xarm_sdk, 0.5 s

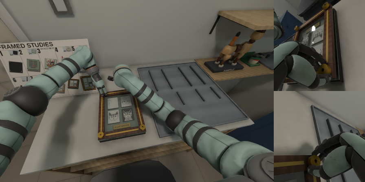R 538 -89 56, 0 0 -100, 73 -68 0, 19, tips 13 23 105, 21 54 106, 5 55 105. L 541 90 56, 0 0 -100, 85 53 0, 19, tips 14 -24 104, 21 -56 105, 5 -54 105. Base. Head -12 42. Camera 143 -17 513, 63 -15 -76, -20 -98 3
right.set_servo_cartesian([537.8, -89.5, 56.1, -179.9, -0.1, 47.0])
right.set_gripper_position(196)
right.move_thumb(12.8, 23.2, 104.6)
right.move_index(21.1, 53.9, 105.9)
right.move_middle(5.4, 54.8, 105.5)
left.set_servo_cartesian([540.8, 90.4, 55.9, 180.0, -0.1, 121.9])
left.set_gripper_position(197)
left.move_thumb(13.6, -23.9, 104.2)
left.move_index(20.5, -55.8, 105.2)
left.move_middle(4.6, -54.5, 105.3)
base.move(0.0, 0.0, 0.0)
head.move(-11.5, 42.5)

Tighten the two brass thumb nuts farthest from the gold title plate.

right.set_servo_cartesian([536.1, -90.1, 66.4, -179.5, -0.1, 84.4])
right.set_gripper_position(351)
right.move_thumb(12.7, 16.4, 104.6)
right.move_index(20.4, 63.3, 105.1)
right.move_middle(5.3, 63.1, 104.7)
left.set_servo_cartesian([539.3, 90.3, 65.7, 179.6, 0.1, 159.4])
left.set_gripper_position(341)
left.move_thumb(13.2, -15.9, 104.4)
left.move_index(20.4, -62.0, 105.3)
left.move_middle(4.6, -61.4, 105.4)
base.move(0.1, -0.1, 0.0)
